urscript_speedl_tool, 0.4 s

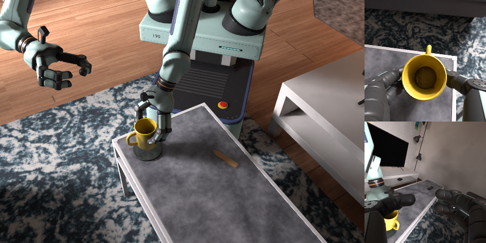R -286 612 725, 82 14 -55, -51 -25 -82, 38, tips 0 -31 159, 15 29 160, -15 29 160. L -111 880 754, -37 87 -33, -67 0 74, 67, tips 0 45 176, 15 -44 178, -15 -45 178. Camera 1378, 1 74 67, 100 -2 0

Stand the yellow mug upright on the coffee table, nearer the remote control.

speedl(in_tool([0.000, 0.000, 0.000, 0.00, 0.00, 0.00]), a=5) # right
rq_move(191) # right
set_thumb([0.000, 0.000, 0.000]) # right
set_index([0.000, 0.000, 0.000]) # right
set_middle([0.000, 0.000, 0.000]) # right
speedl(in_tool([0.001, -0.043, -0.013, 0.04, 0.00, -0.06]), a=5) # left
rq_move(168) # left
set_thumb([0.000, 0.000, 0.000]) # left
set_index([0.000, 0.000, 0.000]) # left
set_middle([0.000, 0.000, 0.000]) # left
